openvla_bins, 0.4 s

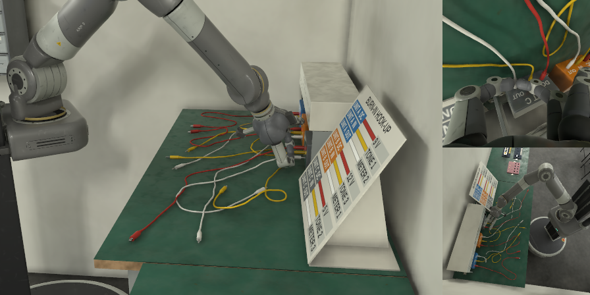R 197 24 1449, 47 65 60, 12 -72 68, 2, tips 0 -15 159, 30 122 160, 0 10 161, -30 122 160. Base. Camera 560, 0 -94 -35

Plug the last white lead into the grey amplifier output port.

133 128 127 128 128 128 1 128 128 128 128 128 128 128 128 128 128 128 128 128 128 128
